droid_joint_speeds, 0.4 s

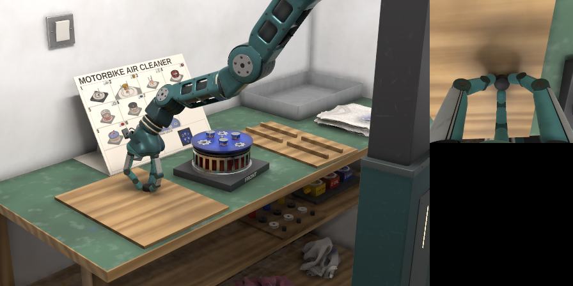R joints -6 27 42 39 -44 115, 540 95 827, 0 0 -100, -66 -75 0, 28, tips 0 -22 153, 20 12 153, -19 11 153. Torso joints 841. Base. Camera -542 1244 1541, 56 -75 -36, -80 -60 0

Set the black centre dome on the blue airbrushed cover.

[0.01, -0.05, 0.15, -0.06, -0.09, 0.08, 0.92, 0.000, 0.008, -0.002, -0.010, -0.005, -0.002, 0.010, -0.005, -0.002, 0.000, 0.000, 0.000, 0.000]
